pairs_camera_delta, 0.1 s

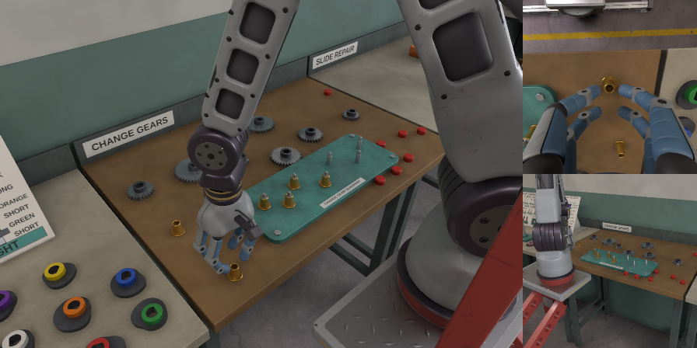R -61 150 713, 0 78 62, -76 40 -51, 25, tips 18 -21 147, 18 21 147, -18 20 146, -18 -21 147. Base. Camera 608, 0 -78 -62

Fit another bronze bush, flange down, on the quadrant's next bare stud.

position x=+0 y=+1 z=+2 rotation rx=+0.0 ry=+0.0 rz=+0.0 grip=+1 thumb thumb_x=+0 thumb_y=-1 thumb_z=+0 middle middle_x=+0 middle_y=+0 middle_z=+0 ring ring_x=+0 ring_y=+0 ring_z=+0 | base forward=+0 left=+0 turn_left=+0.0
